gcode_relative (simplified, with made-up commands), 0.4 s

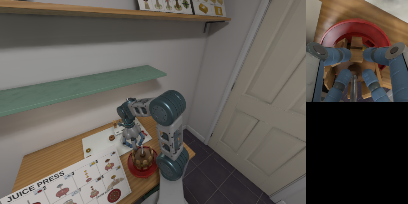R 440 -34 163, -14 -5 -99, -35 -93 10, 33, tips 0 -26 157, 26 0 158, 0 26 158, -27 0 158. Base. Camera 13 113 781, 69 -46 -55, -55 -83 0

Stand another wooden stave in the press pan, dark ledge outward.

G91 G1 X43.7 Y4.1 Z6.6 A3.6 B-0.8 C19.8 S33.1
